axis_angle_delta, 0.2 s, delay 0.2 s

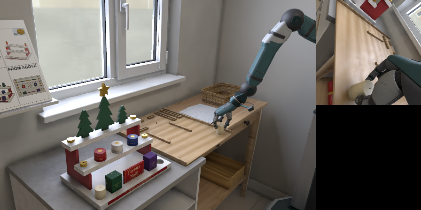R 404 -434 851, -11 -11 -99, 76 -65 -1, 18, tips 15 23 124, 16 69 125, 7 44 71. Base. Camera 1571 225 1439, -68 -65 -35, -70 72 3

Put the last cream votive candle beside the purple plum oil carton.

position: 0.0 0.0 0.2; gripper: 0.3; thumb: 0.0 1.3 -0.3; index: 0.1 -1.3 -0.3; middle: 0.0 0.0 -0.5
base: 0.0 0.0 0.0
